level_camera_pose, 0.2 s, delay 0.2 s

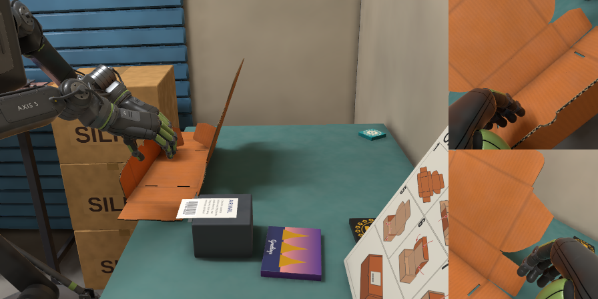R -176 383 950, 17 93 34, 97 -22 12, 48, tips 15 15 124, 21 78 126, 4 78 126, -13 79 122, -28 81 109. L -232 462 1208, 13 99 -5, -96 14 23, 84, tips 15 3 124, 21 -96 125, 4 -96 125, -12 -96 122, -27 -96 107. Base. Camera 1297, -2 38 93, 100 5 0
R456596487517593534597478512048t500500500i500500500m500500500r500500500l500500500 L442615552513599495404514523084t500500500i500500500m500500500r500500500l500500500 B500500500

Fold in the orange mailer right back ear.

R456596488517593534597478512048r500501500l500501500 L442609552513599495404514523083t501499500
